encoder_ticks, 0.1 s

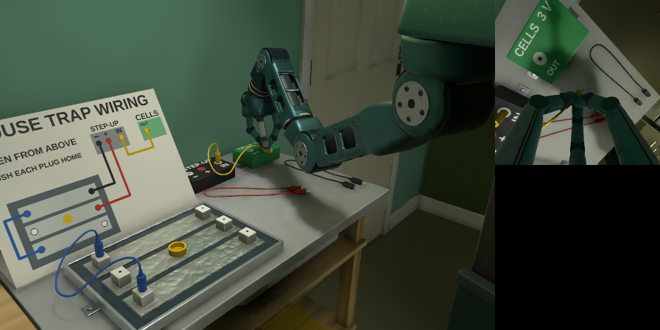R joints 5 52 80 8 -100 150, 639 -69 86, -4 -22 -97, -90 -41 13, 0, tips 0 -11 151, 1 1 146, -10 6 151. Torso joints 575. Camera -305 535 510, 80 -46 -40, -50 -87 0
2107,2643,2963,2142,914,3755,0,0,-11,151,1,1,146,-10,6,151,575

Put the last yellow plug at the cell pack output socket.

2187,2676,2886,2330,976,3808,20,-1,12,136,-16,-10,130,18,-14,125,575
